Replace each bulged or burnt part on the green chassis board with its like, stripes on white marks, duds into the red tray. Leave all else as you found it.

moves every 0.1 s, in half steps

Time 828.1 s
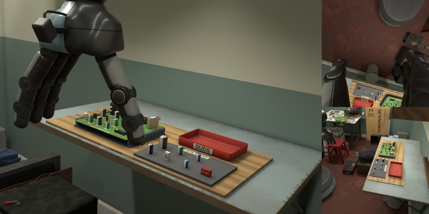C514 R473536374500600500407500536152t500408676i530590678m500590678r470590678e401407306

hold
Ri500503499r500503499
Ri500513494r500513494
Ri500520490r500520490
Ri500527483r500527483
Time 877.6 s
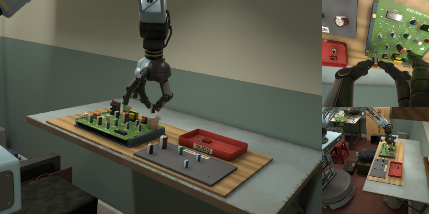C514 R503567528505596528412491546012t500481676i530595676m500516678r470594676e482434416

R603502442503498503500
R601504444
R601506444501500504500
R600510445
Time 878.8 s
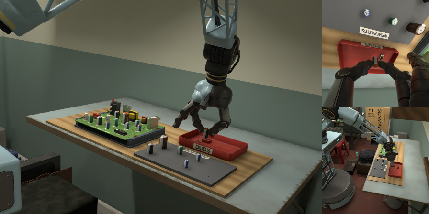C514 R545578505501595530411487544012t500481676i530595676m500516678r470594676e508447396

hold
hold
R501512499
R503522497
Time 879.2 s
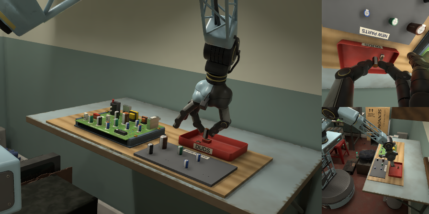C514 R545579505501595530411487544012t500481676i530595676m500516678r470594676e508447396

R503532500
R501532501t500508497m500486494
R500526500t500503499m500495498
R499520499t500499500m500501500
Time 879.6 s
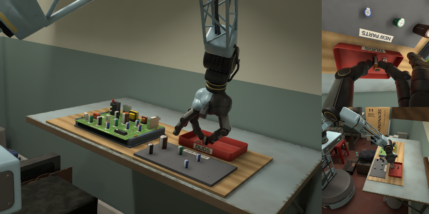C514 R546585505501595530411487545013t500481676i530595676m500517678r470594676e510450398

hold
Rt500499500
Rt500499500m500500499
Rt500497500m500502500
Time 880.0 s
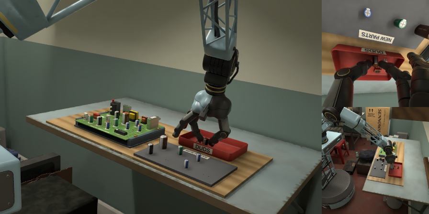C514 R546586504501595530411487544016t500479676i530595676m500518678r470594676e510451398

Rt500494500i500510495m500506500r500510495
Ri500517491r500517491
R500500500t500498500i500522486r500517491
Ri500518487m500501500r500516490
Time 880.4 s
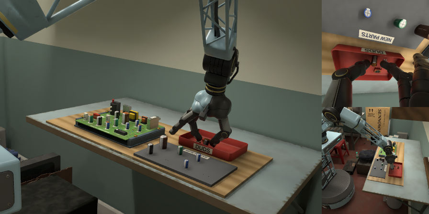C514 R546586504501595530411487544026t500474676i530611668m500524678r470609669e510451398

R500498500r500514490
R496488499i500507494r500510492
R486478494r500506495
R468470487500500497500i500503498r500503497
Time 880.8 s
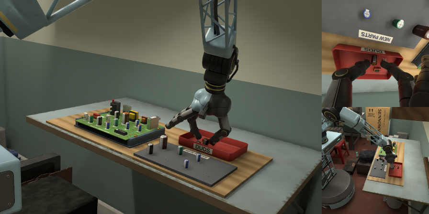C514 R545584504501595530411487544026t500474676i530623658m500524678r470623659e509449397

R448470478499500496500
R426472469497502494500i500501499r500501499
R410478462496502496500r500504497
R402482459496502496500
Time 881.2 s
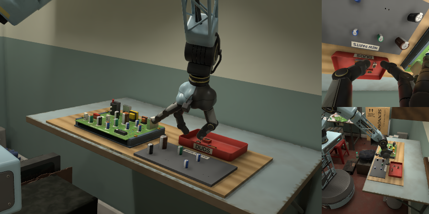C514 R531579498505595529411490545026t500474676i530624657m500524678r470623659e498436396

R402486459496502496500r500502498
R402492459496502496500
R405496459496502496500
R416500465496502496500
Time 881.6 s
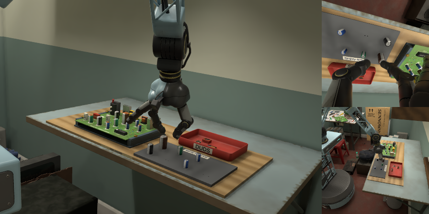C514 R512577490509596528412494547026t500474676i530625657m500524678r470625656e483424398

R431504472
R454512481496500499500
R473516487
hold
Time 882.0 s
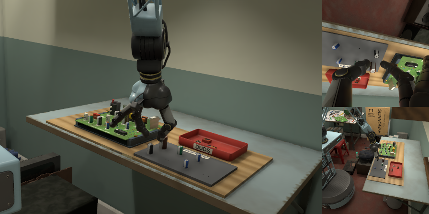C514 R501579485510596526412497547026t500474676i530625657m500524678r470625656e474420401

hold
R500500500
hold
hold
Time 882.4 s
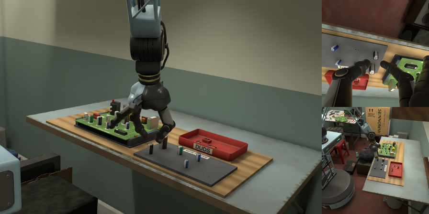C514 R501580485510596525412497548026t500474676i530625657m500524678r470625656e474420402

hold
R497510500
R496522499
R497532500501498499500
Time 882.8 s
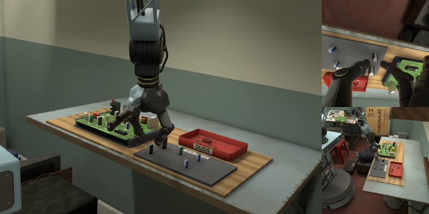C514 R500583485510596525412497547026t500474676i530625657m500524678r470625656e474421403

R500532500t500502500m500498500
R499526499500500500500t500505500m500495500
R499516499t500505500m500495500
R500506500t500505500m500495500
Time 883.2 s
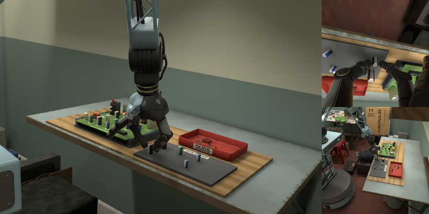C514 R500587485510596526412497547017t500478676i530625657m500519678r470625657e475423407

R500502500t500505500m500495500
Rt500505500m500495500
Rt500503499i500499501m500495498r500499501
Rt500506497i500494505m500489495r500494505
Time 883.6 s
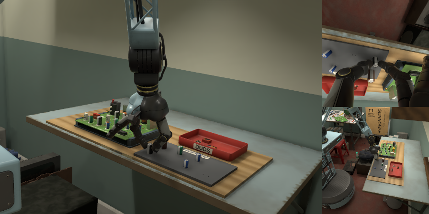C514 R500587485510596526412497547014t500480676i530624657m500518679r470625657e474423408

Rt500510495i500493506m500483492r500493506
Rt500511495i500492506r500493506
R500494500t500511496i500492506m500483493r500492506
R500484500i500492506r500492506
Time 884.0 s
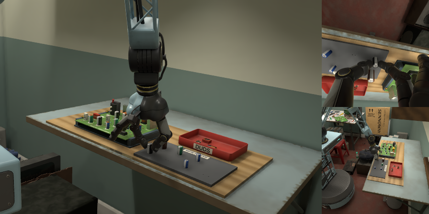C514 R500587485510596526412497547012t500481675i530614665m500517678r470615665e474423408

R493476510i500492505r500492506
R483470525i500492505r500492505
R468468550t500511496i500492505r500492505
R456468570i500492505r500494504
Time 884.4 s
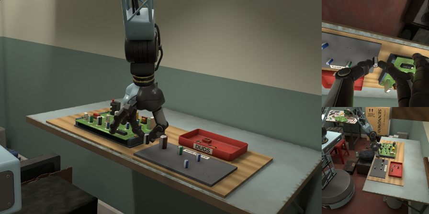C514 R496581491510596526412497547012t500481675i530604671m500517678r470605671e472421407

R445470584i500492504r500494503
R440472591i500493503r500496502
R438474594i500494502
R436476595i500496502r500497501
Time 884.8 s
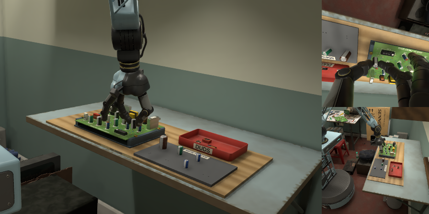C514 R483575509510596526412497547012t500481675i530595675m500517678r470600674e465422415

R436478595
R439476595r500497501
R439476595r500496501
R438476594
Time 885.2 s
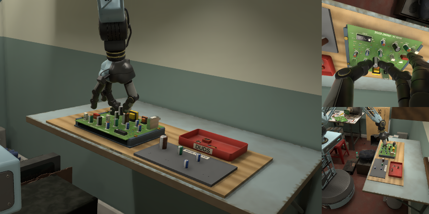C514 R471570528510596525412497547012t500481675i530594676m500517678r470595676e459425425

R436478595
R439476595503500500500
R443478588
R451480576
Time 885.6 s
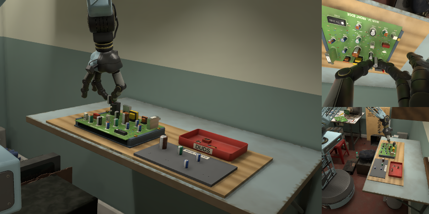C514 R458566547510596526412496547012t500481675i530594676m500517678r470594676e453431434

R461486557
R472490541
R484494524
hold
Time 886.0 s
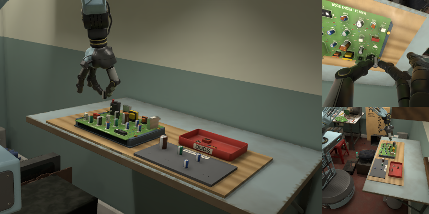C514 R453564554510596526412496547012t500481675i530594676m500517678r470594676e450434440

hold
hold
hold
R500510500
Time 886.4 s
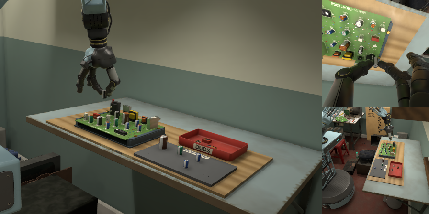C514 R453564554510596526412496547012t500481675i530594676m500517678r470594676e450434440

R500520500
R500534500
R500540500
R500546497
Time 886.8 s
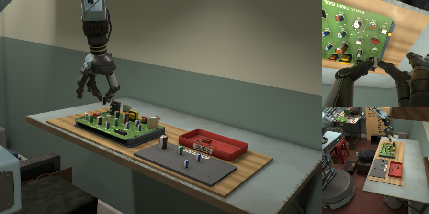C514 R453571554510596526412496547012t500481675i530594676m500517678r470594676e450436442

R500546497
R500540497
R500534500
R500524500
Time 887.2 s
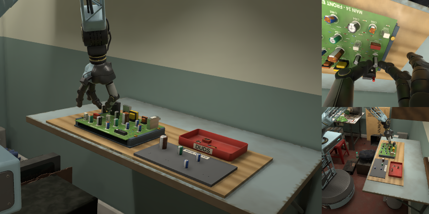C514 R453579554510596526412496547012t500481675i530594676m500517678r470594676e450440446

R501514499
R501508499
R500506500
R500508500
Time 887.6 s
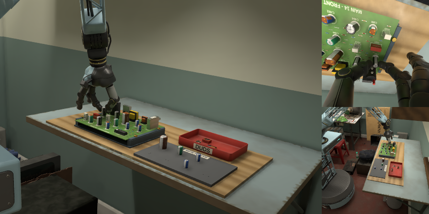C514 R453581554510596526412496547012t500481675i530594676m500517678r470594676e450441447

R499506499
R500504500
R500502500
hold
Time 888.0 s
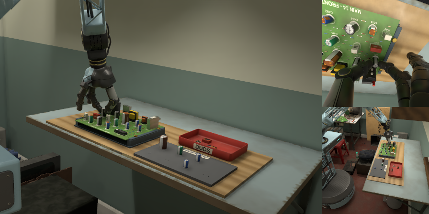C514 R453582554510596526412496547012t500481675i530594677m500517678r470594676e450442447

hold
hold
R500504500t500517493i500502499m500474488r500503499
R500508500t500522490m500467483r500502500
R500512500i500501499m500466482r500501500
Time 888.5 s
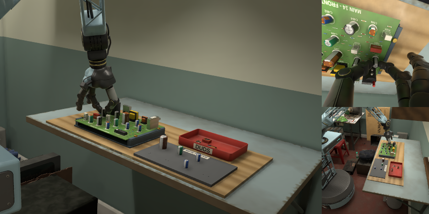C514 R453582554510596527412496547011t500482675i530595676m500516677r470596675e450442447

R499516499t500522490r500499501
R499516499i500499500
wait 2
R499508499
R499504499
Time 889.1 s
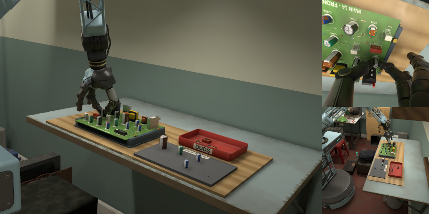C514 R453583554510596527412496547010t500482675i530594676m500516677r470595676e449442447

R500500500
R499496499
hold
R499496499
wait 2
R499498499t500511496m500482493
Rt500501500m500499500
R500500500t500499500m500501500
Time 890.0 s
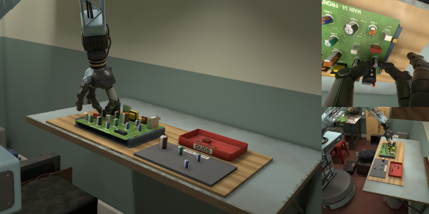C514 R453582554510596527412496547012t500481676i530594676m500517678r470595676e450442447

hold
Rt500500499m500500499
Rt500499500i500502499m500501500r500502499
Rt500496500m500504500
Rt500495500m500505500
Rm500503500
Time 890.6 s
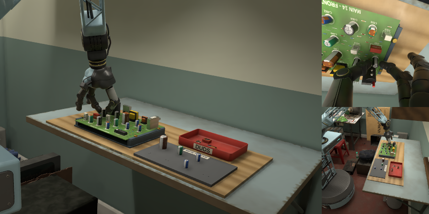C514 R453582554510596527412496547021t500477676i530596675m500521678r470597676e450442447

Rt500498500i500513494r500514492
R501492499i500516491m500501500r500518489
R501480499i500519488r500518488
R506464494497496500500t500496500i500516488m500504500r500514490
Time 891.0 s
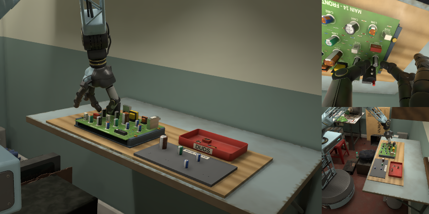C514 R453581554510596527412496547025t500475676i530611667m500523678r470613666e450441447

R516452488494492503500i500512491r500510492
R534448478489486505500r500507495
R554456464483478508500i500504497r500504497
R566472456479472510500
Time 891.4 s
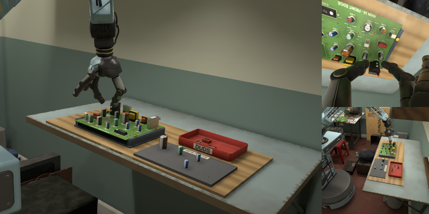C514 R459571550506598521408497539032t500471676i530623658m500526678r470624657e458439440

R572486453477470511500
R564494457479472510500
R556500463480476508500
R542506471483482505500
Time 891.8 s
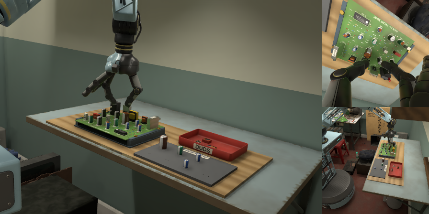C514 R471570541497600507402496520032t500471676i530625657m500526678r470625657e472443436

R530510479489488503500
R517508489493494501500
hold
hold
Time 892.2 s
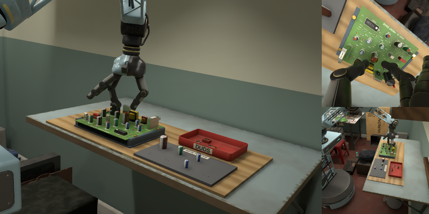C514 R476571538496600501401496515032t500471676i530625657m500526678r470625657e475446437

hold
R501514499
R504526499
R504536499
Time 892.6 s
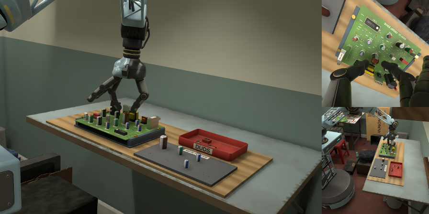C514 R476574538496600500401496515032t500471676i530625657m500526678r470625657e475447437

R501536499t500501500m500499500
R500528500t500505500m500495500
R500518500t500508500m500492500
R501508499t500504500m500498500
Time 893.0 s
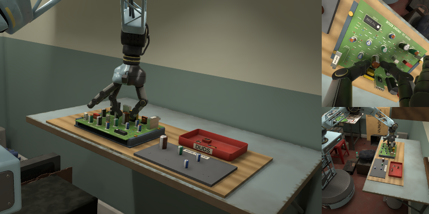C514 R476579538496600501401496515023t500476676i530625657m500522678r470625657e476450439

Rt500505498i500497502m500491497r500499501
Rt500512495i500493506m500478491r500496504
Rt500521491i500492506m500466483r500492507
R500496500t500522490i500492506m500466483r500491507
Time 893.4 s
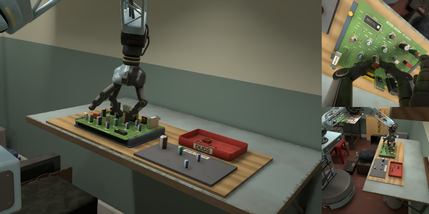C514 R476580538496600501401496515018t500478675i530617663m500519677r470619662e476450439

R500492500t500523490i500492506m500465483r500492506
R500490500i500492505r500492506
R500488500i500492505r500492505
Ri500492505r500492505
